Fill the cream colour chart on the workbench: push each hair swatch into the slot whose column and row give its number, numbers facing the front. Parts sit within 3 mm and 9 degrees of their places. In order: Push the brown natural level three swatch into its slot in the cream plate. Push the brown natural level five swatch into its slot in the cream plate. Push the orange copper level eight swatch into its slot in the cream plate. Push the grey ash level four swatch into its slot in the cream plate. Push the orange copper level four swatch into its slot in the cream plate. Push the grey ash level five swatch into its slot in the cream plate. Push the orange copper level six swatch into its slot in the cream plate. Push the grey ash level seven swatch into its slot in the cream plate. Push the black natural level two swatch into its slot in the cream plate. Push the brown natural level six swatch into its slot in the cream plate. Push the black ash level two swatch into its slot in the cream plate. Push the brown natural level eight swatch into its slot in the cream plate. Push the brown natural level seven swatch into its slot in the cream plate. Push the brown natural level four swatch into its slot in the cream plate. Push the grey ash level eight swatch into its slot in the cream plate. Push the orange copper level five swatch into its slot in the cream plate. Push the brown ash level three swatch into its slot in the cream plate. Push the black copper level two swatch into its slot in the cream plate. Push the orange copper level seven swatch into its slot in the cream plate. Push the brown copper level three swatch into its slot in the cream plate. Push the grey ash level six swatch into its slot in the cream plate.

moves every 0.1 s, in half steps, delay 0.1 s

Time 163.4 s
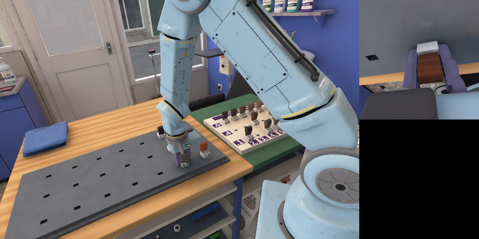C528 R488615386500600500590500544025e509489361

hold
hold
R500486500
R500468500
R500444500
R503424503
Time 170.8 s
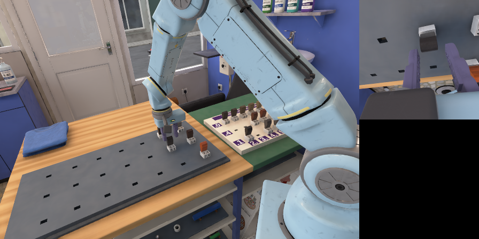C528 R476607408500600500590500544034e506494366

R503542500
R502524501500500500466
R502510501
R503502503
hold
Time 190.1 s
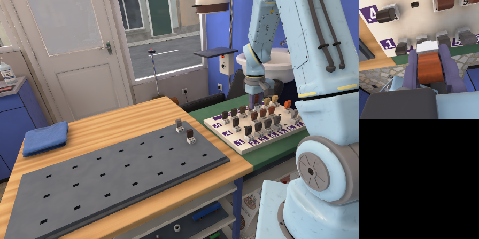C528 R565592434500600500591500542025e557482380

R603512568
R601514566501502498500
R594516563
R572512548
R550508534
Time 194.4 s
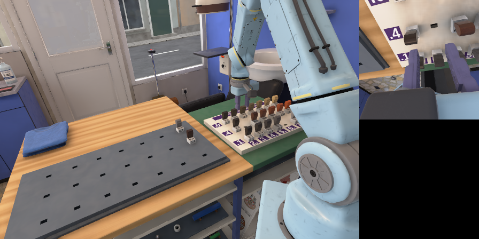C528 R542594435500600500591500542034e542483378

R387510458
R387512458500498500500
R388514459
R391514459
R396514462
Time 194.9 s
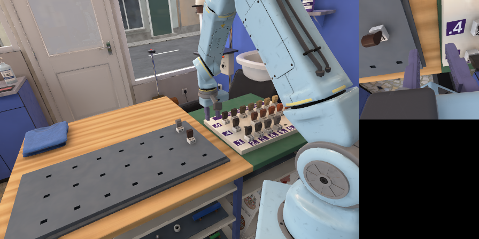C528 R511598423500600500590500543034e525485371

R419512469
R444510479499498502500
R472504490
hold
hold
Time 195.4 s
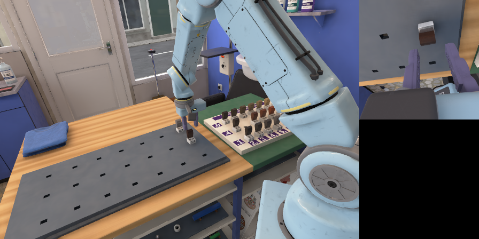C528 R495600417500600500590500544034e518487368

hold
R500526500
R500550500
R499562502
R500556500
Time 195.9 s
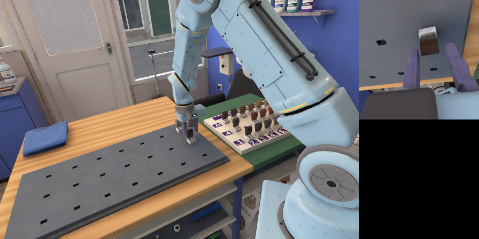C528 R495609417500600500590500544034e516492373

R502540501
R503524503500500500466
R502510501
R502502501
R502500501
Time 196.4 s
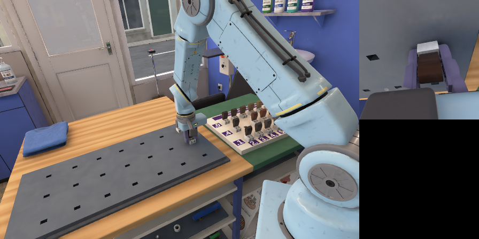C528 R495615417500600500590500544026e514495377

hold
hold
R500484500
R500466500
R500438500
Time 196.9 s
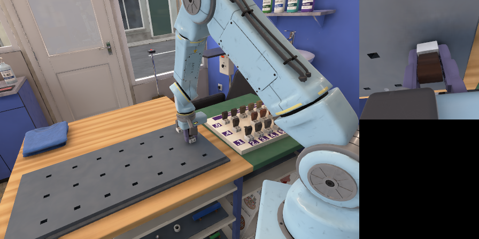C528 R496611417500600500590500544025e515493375

R504418501
R528412507
R551422517e544458469
R579448527
R595476530500502500500
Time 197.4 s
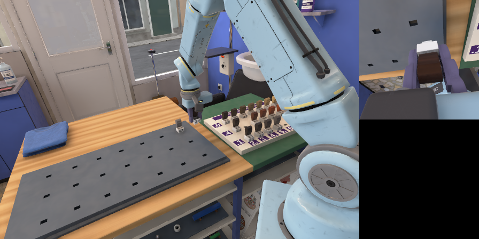C528 R506591421500600500590500544025e526482367

R602496533
R602506533500502500500
R603512536501504498500
R604516535
R602518533
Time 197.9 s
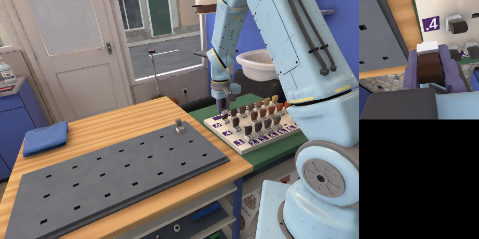C528 R534593430500600500591500541025e539482374

R600520534500502500500
R582516527
R560512519
R531506510
hold
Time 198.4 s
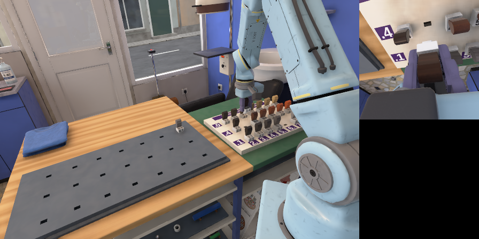C528 R553596436500600500591500540025e548485381

hold
hold
R501528498498500499500
R501554498
R500566500
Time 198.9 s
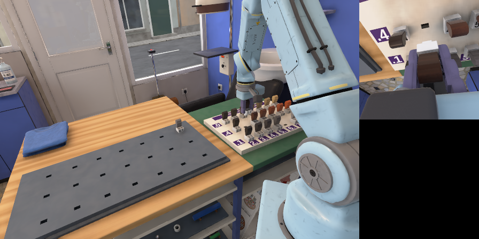C528 R553602436500600499591500540025e548488385

R500562500
R501548498
R500534500
R498524499
R500522500
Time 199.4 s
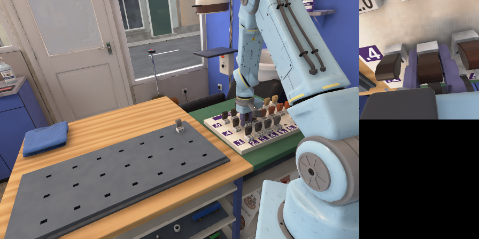C528 R553614436500600500591500540025e548494392

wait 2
R500504500
hold
R500504500499500502510
R497502500499500502509
R496498499
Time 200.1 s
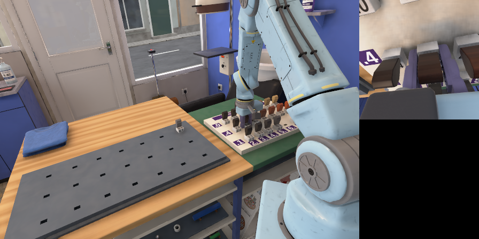C528 R553616436500600499591501540033e548495393

R496494499
hold
hold
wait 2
R500480500
R500456500
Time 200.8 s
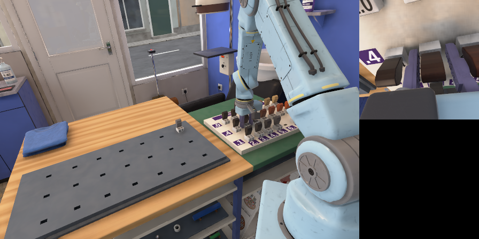C528 R553615436500600499591501540034e548494392

R498434499
R493426499
R466428503
R436442504
R412466505
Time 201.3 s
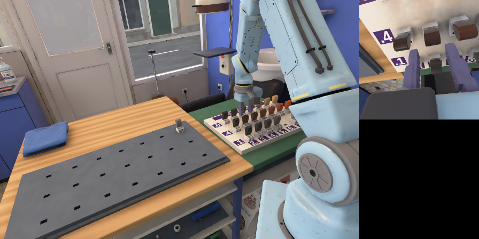C528 R548597436500600499592501540034e544485381

R405486504500498500500
R400498505
R397504505500498500500
R398508506
R403510507500498500500
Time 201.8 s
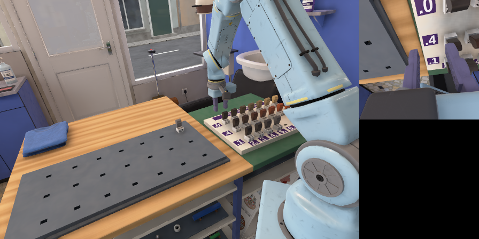C528 R521594437500600499591500542034e530488379

R401514506
R400516505502498501500
R402516504
R405516504
R422514505500498500500
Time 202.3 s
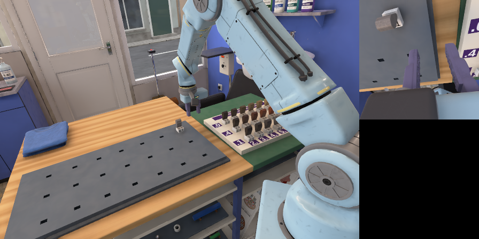C528 R494598439500600500590500543034e516497380

R445510503
R473504501
hold
hold
hold
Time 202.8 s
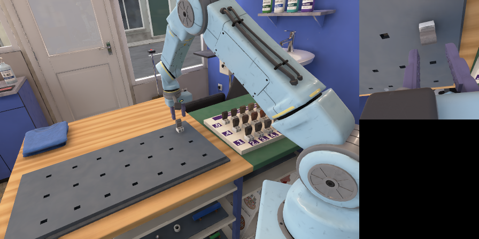C528 R484600439500600500590500544034e512500380

R499526502
R499550502
R500562500
R501558498
R502542501
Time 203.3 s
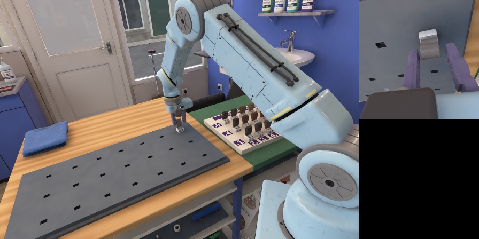C528 R484610439500600500590500544034e509506384

R502524501500500500466
R503510500
R504502501
hold
hold
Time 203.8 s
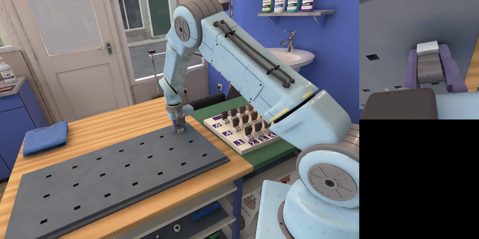C528 R485615440500600500590500544025e509508385

hold
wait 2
R500486500
R500468500
R500440500
R506422499
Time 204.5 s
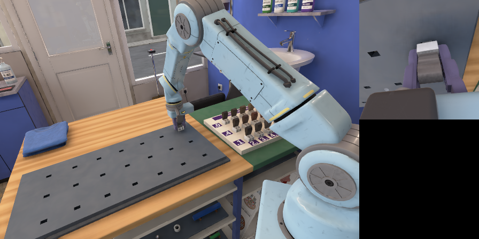C528 R485610440500600500590500544025e510504383

R534418497
R566426496
R596448494
R614470494500500500500
R620488494500502500500
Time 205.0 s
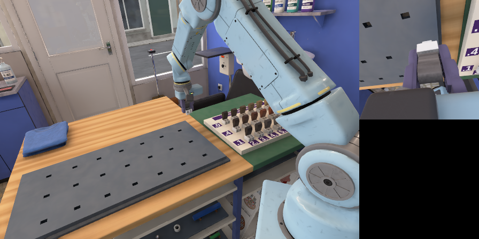C528 R501592439500600500590500544025e524490377

R623494493
R623498493
R624500492
R624502492500502500500
R626504493
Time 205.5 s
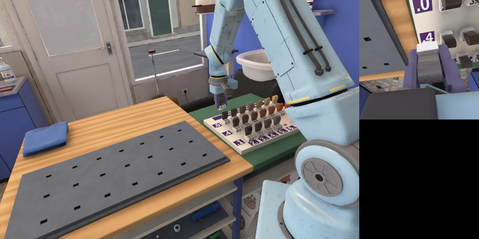C528 R535591437499600500590501543025e542483377

R624508492500502497500
R623510493
R623512493500502500500
R626514493
R620514491500502500500
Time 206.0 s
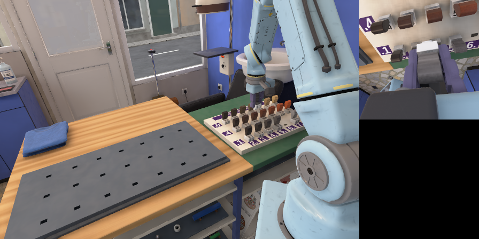C528 R569593435499600500591501541025e559483380

R613514493
R590512495
R561510496
R530504499
hold
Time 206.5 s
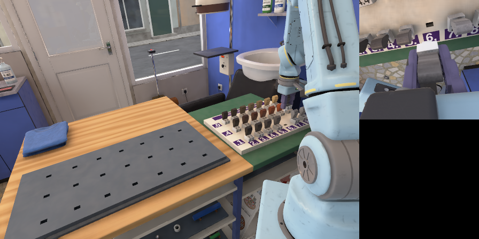C528 R593596433499600500592501540025e571485383

hold
R500500500
R500504500
R500528500498500499500
R500554500
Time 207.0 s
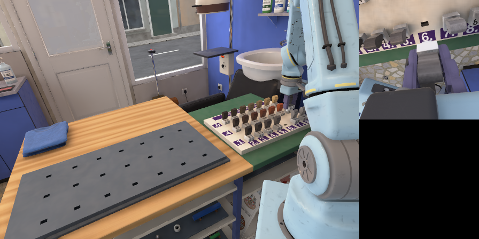C528 R593597433500600500591500540025e571486384

R502566501
R500560500
R498546499
R500532500
R500526500
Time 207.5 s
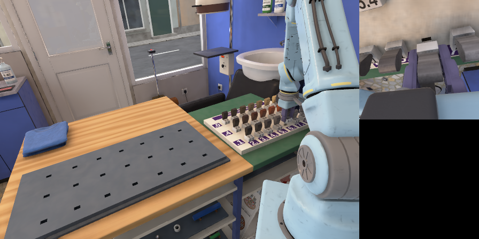C528 R593612433500600499591500540025e573494393

R500522500
R500514500
hold
hold
R498502499500500500510
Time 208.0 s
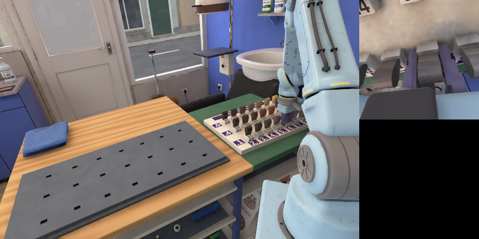C528 R593615433500600499591500541025e574495394

R497500497500500500509
R496498499
hold
hold
hold
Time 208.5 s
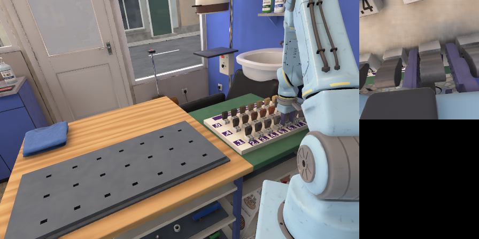C528 R592615433500600499591500541034e573495394

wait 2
R500476500
R500448500e480470471
R500418497
R500400497500500500538
R499390492
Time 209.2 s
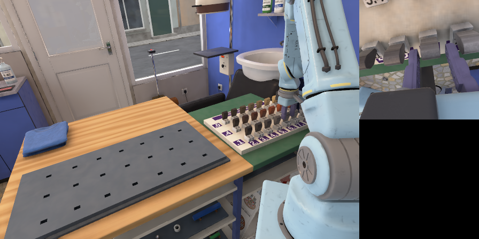C528 R592602433500600499591500540034e569486384

R497394482
R494408461
R493424437
R490464416
R486500405
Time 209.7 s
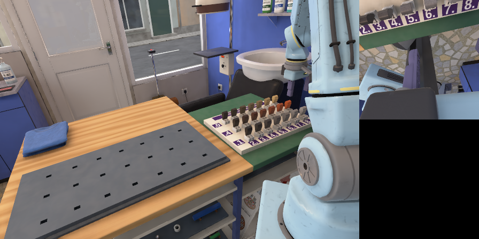C528 R591577422500600500592500540072e566472362

R488518417500498500500
R492520438
R496514471
R499506492
hold
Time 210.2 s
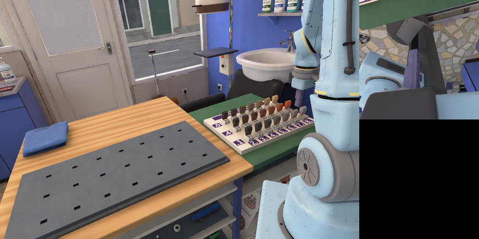C528 R589581406500600500591500541072e566469355

hold
hold
hold
hold
hold
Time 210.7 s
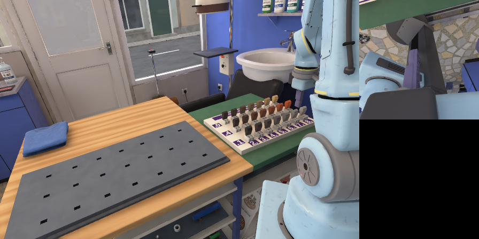C528 R589581406500600500591500541072e566469355

hold
hold
hold
hold
hold
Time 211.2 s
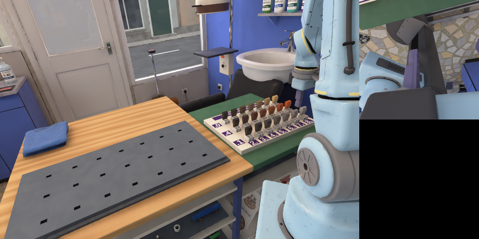C528 R589581406500600500591500541072e566469355

done
